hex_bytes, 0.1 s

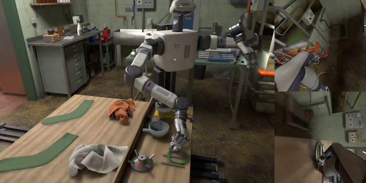R 159 649 781, -59 73 -34, 42 -9 -91, 0, tips 14 37 125, 16 52 126, 6 43 73, -10 40 64, -22 40 58. L 623 377 1198, 0 100 0, -35 0 94, 96, tips 15 12 123, 21 -106 124, 4 -106 125, -13 -107 122, -28 -104 102. Base. Camera 662, -1 41 91, 100 2 0

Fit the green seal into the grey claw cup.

7BC7FB7BD800800800FFF8008008008008008008008017EA8008007EA800800800800800800800800800000800800800800800800800800800800800800800800800800800800
